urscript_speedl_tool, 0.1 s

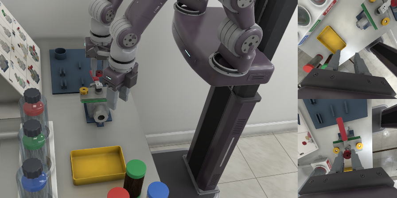R -73 671 894, 0 100 0, 97 0 23, 25. L 0 634 717, 0 100 0, 59 0 80, 43. Base. Camera 1698, 9 65 76, 99 -14 0

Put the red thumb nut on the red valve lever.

speedl(in_tool([0.002, 0.005, 0.055, 0.00, 0.00, 0.00]), a=5) # right
rq_move(254) # right
speedl(in_tool([0.000, 0.000, 0.000, 0.00, 0.00, 0.00]), a=5) # left
rq_move(138) # left
set_base([0.000, 0.000, 0.00])
